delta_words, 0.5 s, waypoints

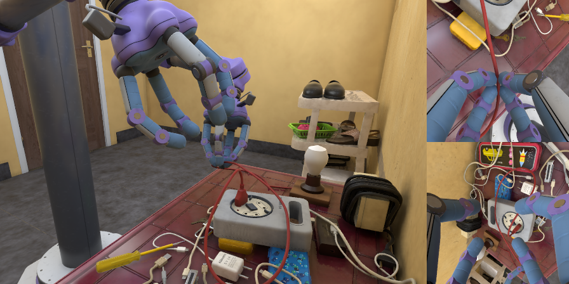R -16 84 381, 54 83 -12, -41 39 82, 74, tips 0 -47 179, 47 0 178, 0 46 179, -47 0 179. L 24 255 664, -14 82 -55, -29 -56 -77, 8, tips 0 14 180, 14 -1 180, -1 -14 180, -15 0 179. Camera 893, 0 29 96, 100 -1 0

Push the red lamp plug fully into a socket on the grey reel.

R right 0 tipaway 0 close 1t500500500i500500500m500501500r500500500 L right 15 up 52 away 133 tipaway 6 cw 7 tipright 8 close 8t500491495i488501493m501511494r511500494
